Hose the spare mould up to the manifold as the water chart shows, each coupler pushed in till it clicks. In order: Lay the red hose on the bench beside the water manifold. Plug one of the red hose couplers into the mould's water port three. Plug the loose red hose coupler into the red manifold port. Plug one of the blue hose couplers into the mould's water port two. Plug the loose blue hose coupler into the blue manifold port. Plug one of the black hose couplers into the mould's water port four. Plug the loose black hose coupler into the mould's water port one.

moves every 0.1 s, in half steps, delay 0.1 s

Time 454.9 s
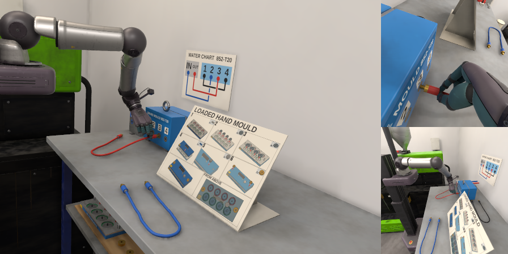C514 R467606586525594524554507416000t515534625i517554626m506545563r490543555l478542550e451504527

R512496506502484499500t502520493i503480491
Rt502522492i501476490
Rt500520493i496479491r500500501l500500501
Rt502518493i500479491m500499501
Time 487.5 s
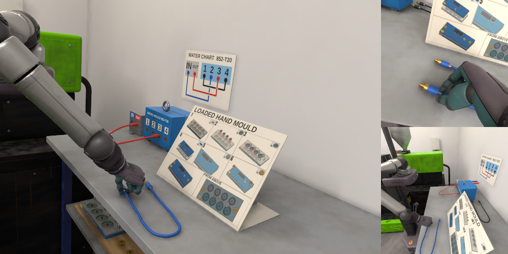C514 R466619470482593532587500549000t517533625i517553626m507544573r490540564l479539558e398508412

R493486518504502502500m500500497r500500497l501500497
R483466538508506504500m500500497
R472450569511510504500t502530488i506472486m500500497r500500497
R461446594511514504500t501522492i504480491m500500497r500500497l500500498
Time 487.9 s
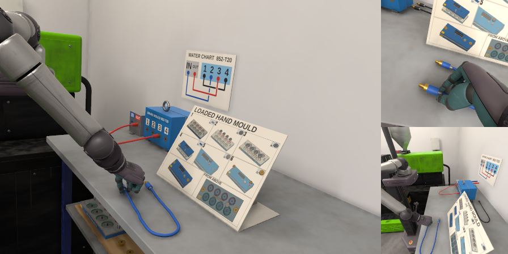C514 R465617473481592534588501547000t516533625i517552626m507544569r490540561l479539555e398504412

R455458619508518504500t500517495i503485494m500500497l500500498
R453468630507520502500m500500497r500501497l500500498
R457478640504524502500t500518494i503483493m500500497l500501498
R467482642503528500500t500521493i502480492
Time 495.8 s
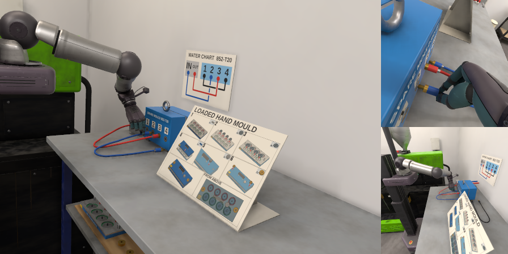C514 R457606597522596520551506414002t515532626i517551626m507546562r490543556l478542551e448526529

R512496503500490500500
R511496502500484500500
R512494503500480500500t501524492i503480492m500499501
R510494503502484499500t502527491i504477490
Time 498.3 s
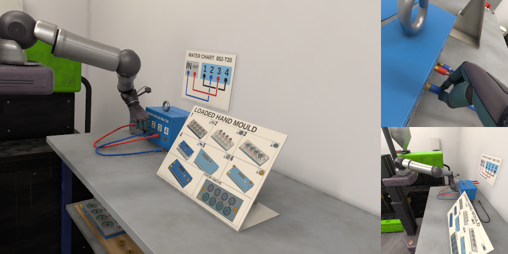C514 R460606600519596521559506420000t513537625i516556627m507545563r490543556l478542551e449524529

hold
R498498497
R500498500
hold
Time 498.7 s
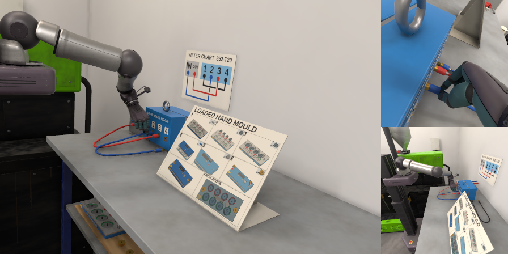C514 R460606599520596522560506420000t513537625i516555627m507545563r490543556l478542551e449524529

hold
hold
R499500498t507539479
Rt505528486i506468483m500500502r500499502l500499501
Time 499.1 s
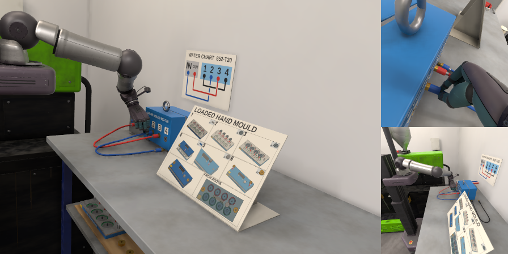C514 R460606599520596522560506420000t513537625i516556627m507545563r490543556l478542551e449524529

R499500498t503507496i502491495m500499507r500498505l501498505
Rt502492499i499509498m500499507r500496507l501497506
Rt502490500i499512499m500500506r500498507l501498506
Rt501490500i498512499m500500502r500499505l500499504
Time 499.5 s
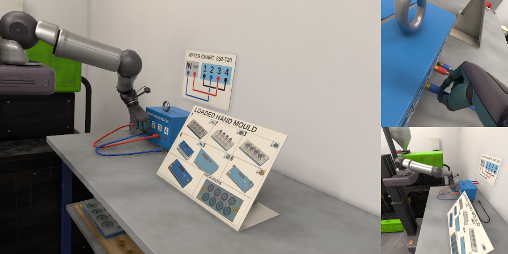C514 R460606600520596522560506420006t515532624i516561625m507544570r490540563l479539557e449524529

Rt500494500i499507500m500500502l500500502
Rt500499500i500501500m500500502r500500502l500500502
hold
Rm499500502
R500494497
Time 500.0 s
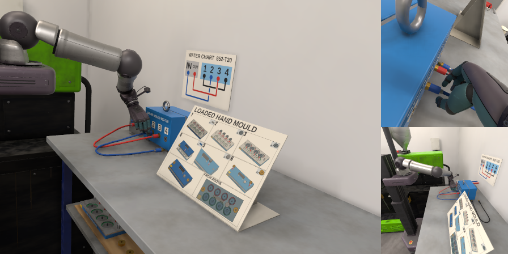C514 R460606600520596522560506420014t515527624i515567625m507544573r490540566l478539560e449524529

R495470494m500500502
R492444486m500500501
R491426462499502498500
R495424431498504497500e527446450
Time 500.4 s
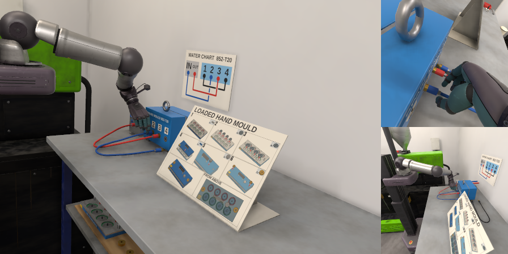C514 R459600598520595522560506420013t515527624i516567625m506544574r490540566l478539560e450520527

R505450401496506495500e529442436
R518482384495508494500e528456424
R533524388495508494500e520486430
R545554406495506494500e513514438
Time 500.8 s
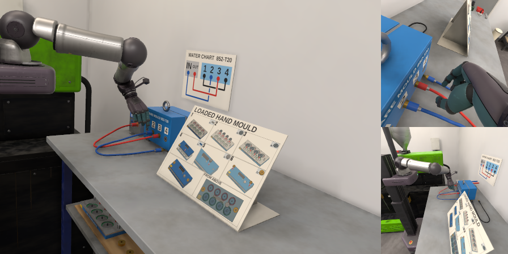C514 R462595582524595519557503418013t515527624i516567625m506544574r490540566l478539560e455513515

R550572437e506528461
R548574464
R532554483
R518530494
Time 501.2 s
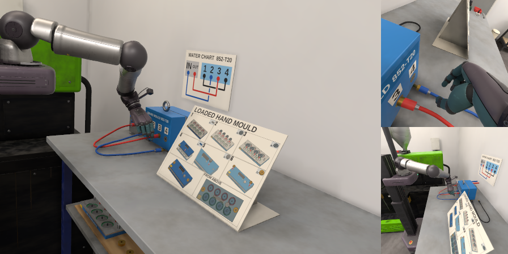C514 R469606574525595518556500417013t515527624i516567625m506544574r490540566l478539560e455517511

hold
hold
hold
hold
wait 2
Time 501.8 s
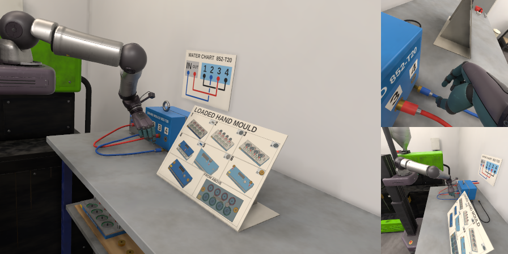C514 R470607574526595518556500417013t515527624i516567625m506544574r490540566l478539560e455518511

R497498500
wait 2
R507516502502502499500
R515532506
R520550510
R518554511
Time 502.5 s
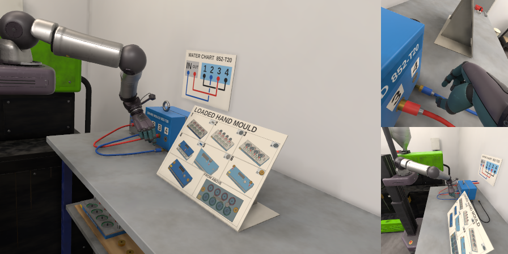C514 R472611575526595518555501417013t515527624i516567625m506544574r490540566l478539560e455520512

R512552506
R506542501
R502526499
R499514498
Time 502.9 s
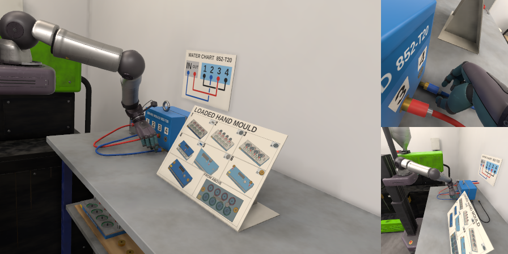C514 R473619576526595518555500417013t515527624i516567625m506544574r490540566l478539560e453524515

hold
hold
R502502499t500506499i500495499l501500499
R503504500t501516496i502485496m500500497r500500497l501500497
Rt502525491i503476491
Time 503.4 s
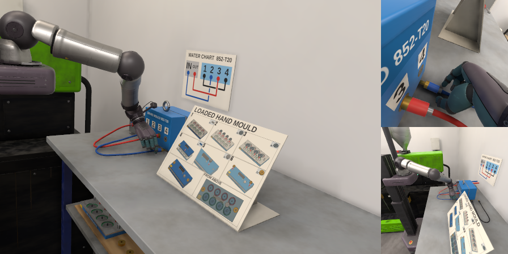C514 R474619576526595518555501417006t516532623i516562624m506544574r490540565l479539559e453525515

Rt502524491i504478491m500500497r500500497
Rt502520492i503482492m500500497r500500497l501500497
Rm500500497r500500497
Rt501520492i502481492m500500497
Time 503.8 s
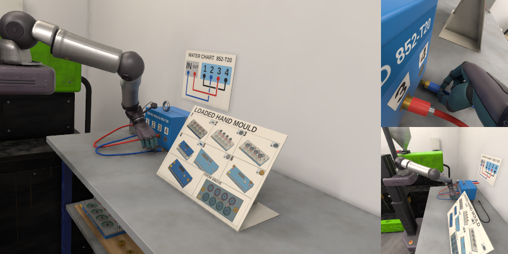C514 R474620576526595518555501417000t516537622i516558623m506544570r490540562l479539556e453525515

Rt502521492i504480492m500500497r500500497l500500498
Rm500500497l500500498
Rt502522491i504479491m500500497r500501497
R498496497i504478491m500500497l500501498
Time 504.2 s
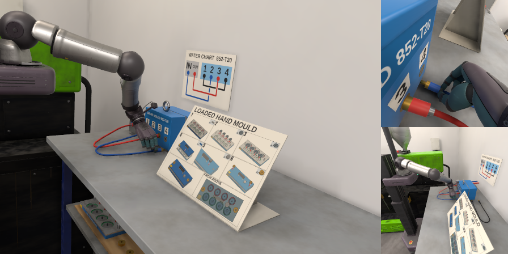C514 R474620576526595518555501417000t516538622i516558624m506544566r490540559l479539553e453525515

R483476488502494499500i504478490e507488480
R466448478503486498500t502523490m500501498r499501499e514470465
R446416468504478495500t502521492i503480492l500501499e520444447
R432396463505474494500t500513496i501488496m500501498r500501499e521428444
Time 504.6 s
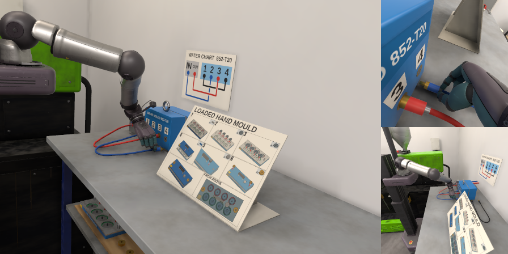C514 R471615575526594520559501419000t517537623i517557624m506544563r490541557l479540552e455521511

R424384472507474492500t500509497i500491497r500501499l500501499e517426452
R418382487510476493500t500513496i500487496
R413384511511482492500t501517494i502485494r500502499l500501500
R410388530512486493500t501520493i502482493m500500501
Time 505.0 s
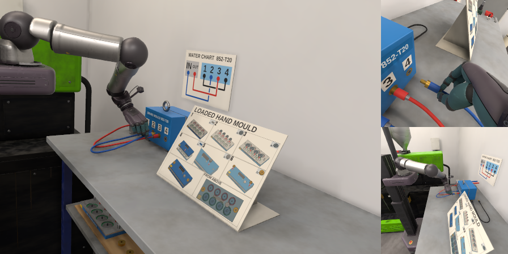C514 R459597571527592528569502428000t516536624i517557625m506545562r490542556l478541551e457510505

R408394547512488493500t501523491i503480491e493432553
R406402558514488495500t502526489i504477489e484416575
R406414571514482495500t503527488i505475488e475414589
R403430581512476496500e468436594
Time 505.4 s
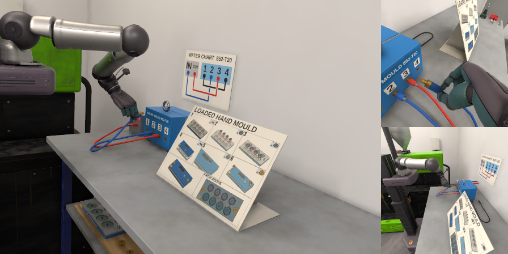C514 R443579581528589537575504434000t517537624i518557625m506545563r490543556l478542551e455498515

R403452591509466498500e469462586
R405472599507458502500t501520492i503482492e469486581
R408496607505456504500t501512496i502489496m500500499e467502582
R412514609502456503500e464514585
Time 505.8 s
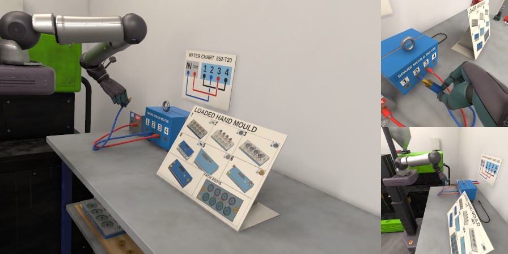C514 R430573595521587545585506448000t516537624i516557625m506545563r490543556l478542551e450494529

R416536608501464504500e459534588
R422552609499474506500t501514495i502487495
R431570605496486505500t501517494i502485494m500500501
R440582600495498506500t502520493i503482493
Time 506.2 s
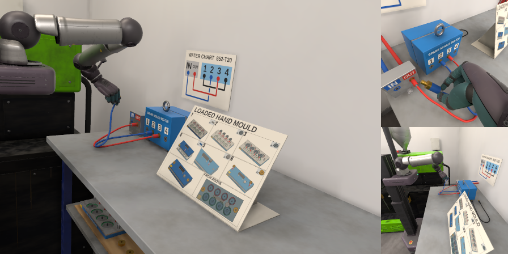C514 R416579612510587548593508465000t516537624i516557625m506545562r490543556l478542551e442500544

R457594590492514506500t502522491i504480491
R479600576492528506500t502525489i504477489e427586580
R507594555491540504500t503528488i505474488e436582561
R528582537492546503500e445578544
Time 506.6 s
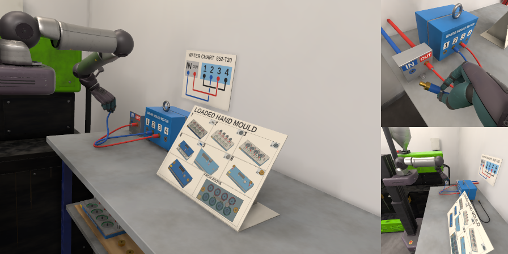C514 R410594627511590543590509458000t516537624i517557625m507545563r490543556l478542551e431512557

R543568520494548502500
R547556512494546502500t503528487i505473487
R535538504496534501500t501522491i503480491
R520520500t501514495i502488496m500500499
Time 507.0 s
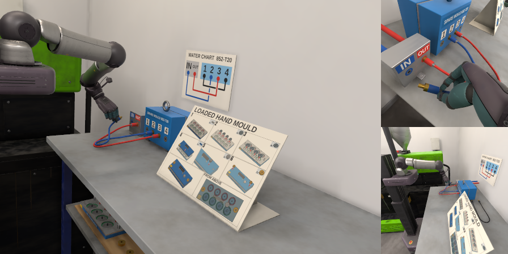C514 R417606631520592535576508436000t516537625i516556625m507545563r490543556l478542551e425521561

hold
Rt501509497i493493497
Rt504505499i498494498m500500502r500499502l501499501
Rm500499504r500499503l501499502
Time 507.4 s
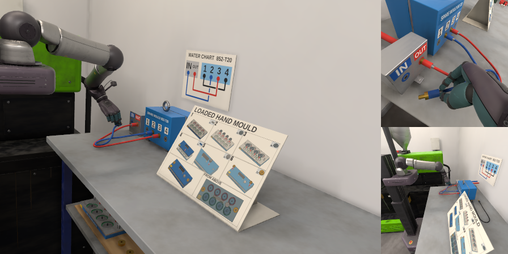C514 R418607631521592533573508432000t510539623i517556625m507545562r490543556l478542551e424522562

R499502498
R496520501t504505498m500499503r500499502l500499502
R491540502t502506498i500495498
R488552501t501501501i499500501m500500508r500498508l500498507
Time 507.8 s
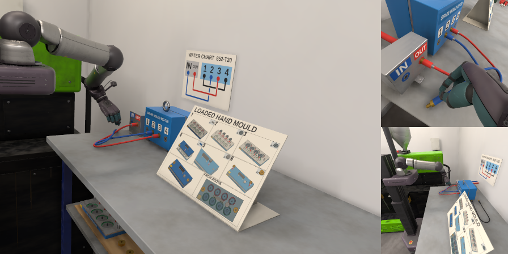C514 R418609631521592533573508432000t514542623i517553624m507544566r490542559l478540553e423524562

R492540499i499499501
Ri500498501
Rt502505498i501494498r500500501l500500501
Rt502506498i501493497m500500499r500501498l501501498
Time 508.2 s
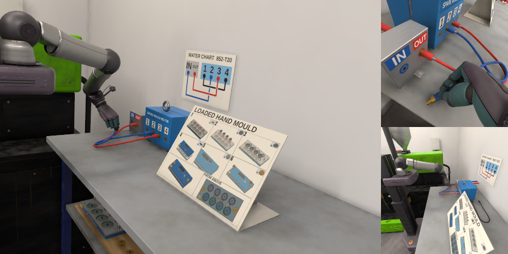C514 R417615632522592533573508432000t514541624i516554626m507544574r490540566l478539560e421526563

R500498497m500500498r500500497
Rm500500497
Ri501495498r500500498l500500499
Rl500500499
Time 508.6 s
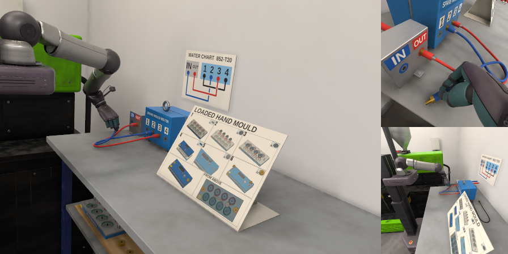C514 R417615632522592533573508432000t514541624i517553625m507544571r491540564l479540558e421526563

hold
hold
R499498496499488498500t501502499i500498499
R501496492498474497500t501495500i499505500m500500502r499500502l500500501
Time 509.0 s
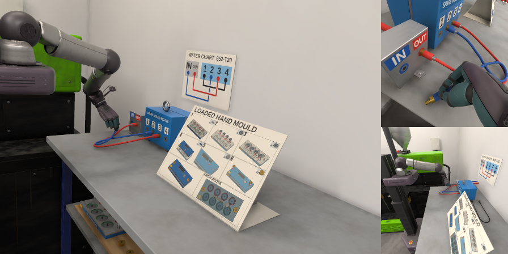C514 R417615632521592533573508432000t514541624i517553625m507544571r491540563l479540557e421526563

R503496490498460497500t501488500i499512500m500500503l500500502
R503494488496452498500t501487501i499513501m500500503
R503494488495450496500t500487500r500500502
R502492489495448496500t499494500l500500501
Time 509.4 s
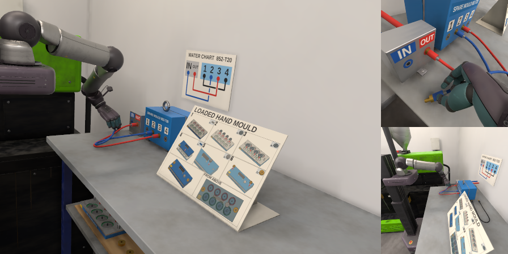C514 R417614630515592536587505451011t515529624i516565626m507544574r490540565l479540559e426522560

R502492489495448496500
R503492488495448496500t500501500
R503500488495450496500
R502510489495454496500e523486480
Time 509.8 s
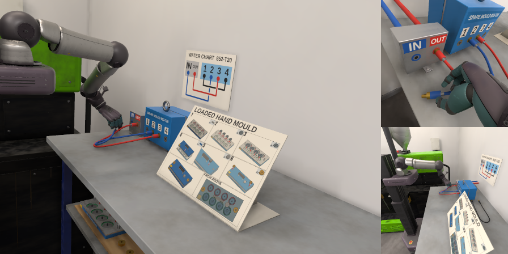C514 R417613629506593536597502478013t515527624i516566626m507544574r490540566l478540559e431517557

R501524492498466497500e515504484
R501536494
R499532496
R500522497
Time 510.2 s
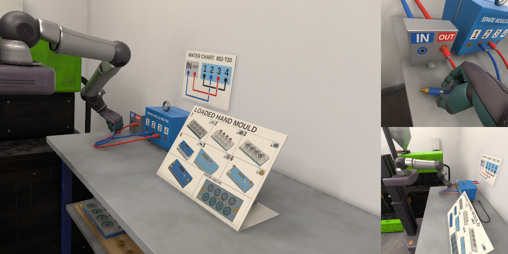C514 R417618628502594535600500492013t515527624i516566626m507544574r490540566l478540559e433518555

Rm499499501
R500502497
Rl501499500
hold
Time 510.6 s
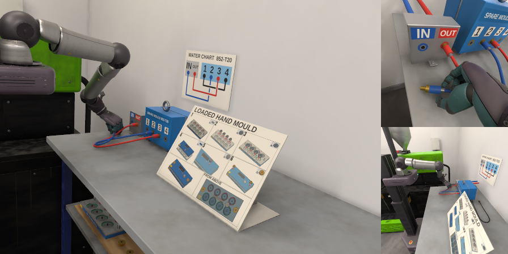C514 R417619628502594535600500492012t515527624i516566626m506543575r490540566l479539559e432519555

Ri499501499
Rt500504500i500494499
R501496494i500495500
R501492492t500505500i500496500m500500499
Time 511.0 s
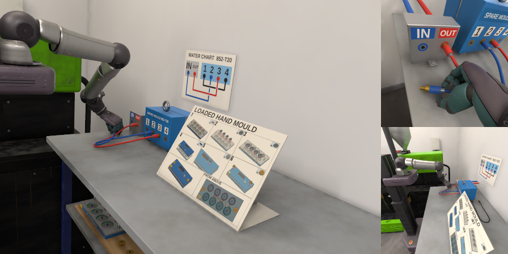C514 R417619628502594535600500492008t515530624i516562625m506543575r490540566l479539559e432519555

R500492490t500504500i500496500
Rt500504500i500495500
Rt499504500
Rt500504499i501496499
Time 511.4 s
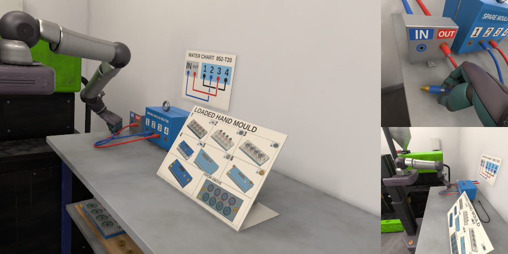C514 R417618628502594535600500493003t515533625i516559626m506543574r490540566l479539559e433518555

R500498497t502516495i503485494m500501498r500500498l500501498
Rt503526490i505475489m501500497r500500497l500500497
Rt503527488i505475487m501500497l501500497
Rt503521490i504481490m500500497r500500497l501500497
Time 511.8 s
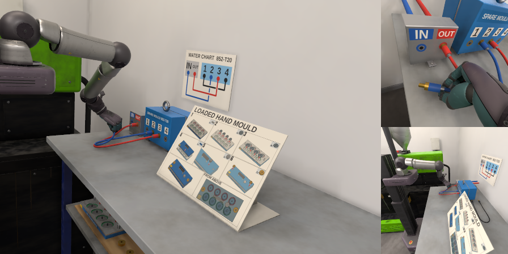C514 R417618627502594535600500493000t515542622i517550623m506543571r490540563l479539557e433518555

Rm500500497r500500497
Rt502500501i500502501m500500503r500500503l500500503
Rt503506498i501495498m500500502r500500502l500500502
Rt502502499i500499499
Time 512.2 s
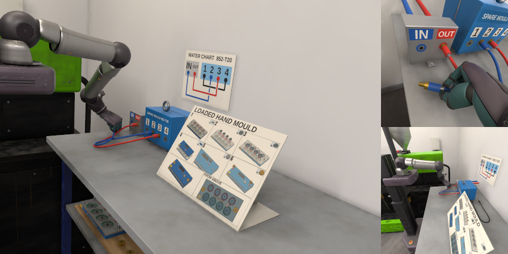C514 R417618627502594535600500492000t514541623i517552624m506543572r490540564l479539558e433518555

Rt501494501i499507501m500500502r500500501l500500501
Rt501487502i498514502r500500502l500500502
Rt501487502i498514502
Rt500490501m500501502
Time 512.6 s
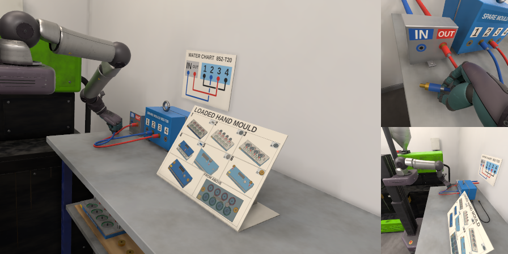C514 R417618627502594535600500492007t515531624i515563625m506543573r490540566l479539559e433518555

Rt500496500
Ri500501500
hold
R500496497
R500494497
Rm499500500
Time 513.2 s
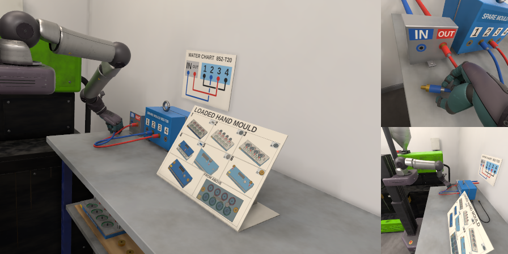C514 R417618627502594535600500492013t515528624i515566625m506544575r490540566l479539559e433518555

hold
hold
hold
hold
hold
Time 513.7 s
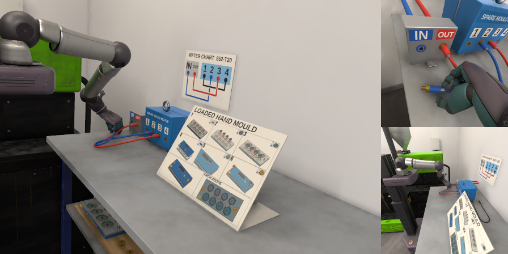C514 R417618627502593535600500492013t515527624i515566625m506544575r490540566l479539559e433518555

R502496496
hold
hold
Rm501500500
hold
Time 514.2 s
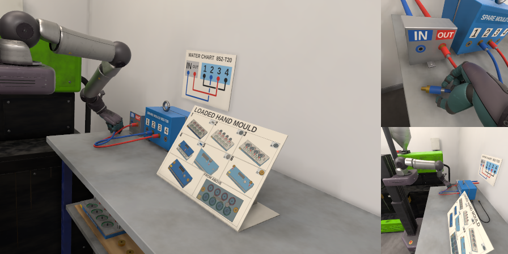C514 R417618627502593535600500492013t515527624i515566625m506544574r490540566l479539559e433517554

hold
Rt500501500i500499500
R503496490t500504500i500496500
R504492485
Rt500504500i500495500
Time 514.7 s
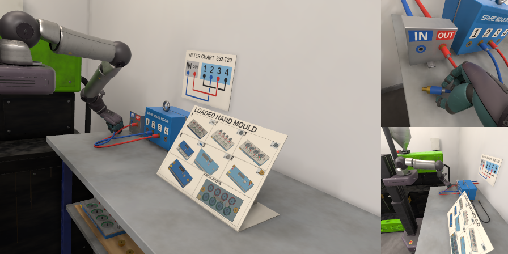C514 R418617627502594535600500493010t515529624i515564625m507543574r490540566l479539559e434517554

Rt500504500i501495500
Rt500504500i501495500
Rt500504499i501495499
Rt501515495i502484494m500500498r500501498l500500498
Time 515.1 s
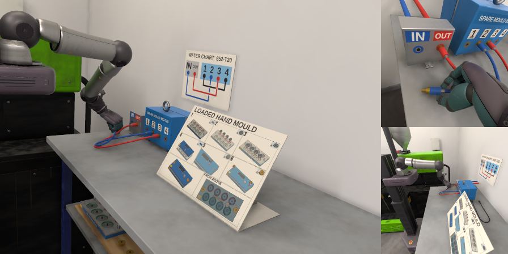C514 R418617626502594535600500493005t515532625i516561626m507543574r490540566l479539559e434517553

Rt502526490i504474489m500500497r500500497
Rt503528488i505472487m500500497l501500497
Rm500500497r500500497
Rm500500497r500500497l501501497
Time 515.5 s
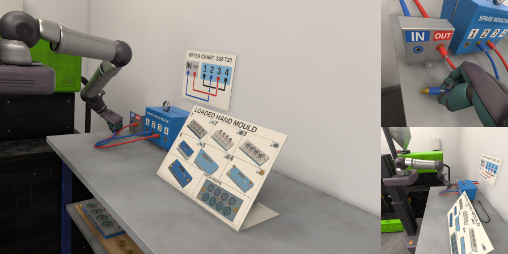C514 R418617626502594535600500492002t515534624i517558625m507543571r490540563l479539557e434517553

Rm500500497
R500494497m500500497r500500497l500500498
R498480501506512501500t503528488m500500497l500500498
R498464504512524499500
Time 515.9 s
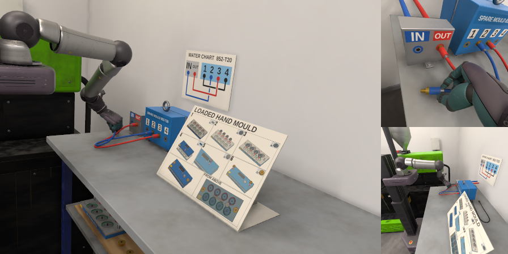C514 R418616626502594535600500492001t516534624i516558625m507543567r490540560l479540554e434516553

R496460508514534499500m500500497r500501497l500501498
R496462508513538498500
R499472508512540499500
R502480509508540501500m500501498r499501499l500501499
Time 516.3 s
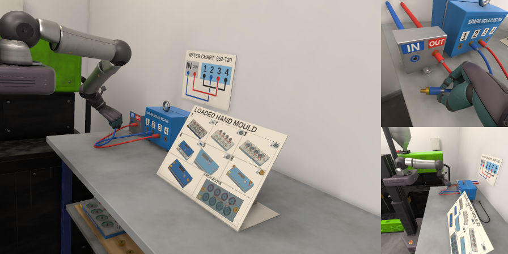C514 R418611627510591541597501475001t515534624i516558625m507543564r490541557l479541552e432516556

R503486510508542501500
R503490510507542502500e474526519
R502492509506542501500m500501500r500502499e471526522
R502492509506542501500e473524518
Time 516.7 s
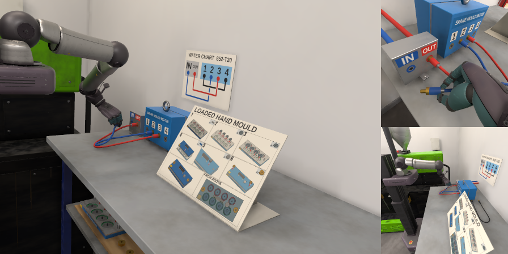C514 R419609630518589541589503454002t515534624i516558625m507544563r490542556l478542551e429520559

R503492510506542501500
R503492510507542502500
R503492510507542502500
R503492510507540502500
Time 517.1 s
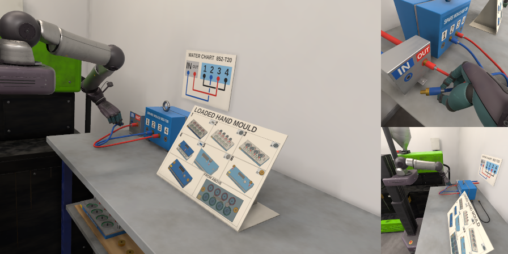C514 R420608631527588539575506435002t514534624i517558625m507545563r490543556l478542551e424523562

R502492506504530502500
Rt504524490i504476489
Rt503516495i502484494m500500499
Rt503513497i502487496
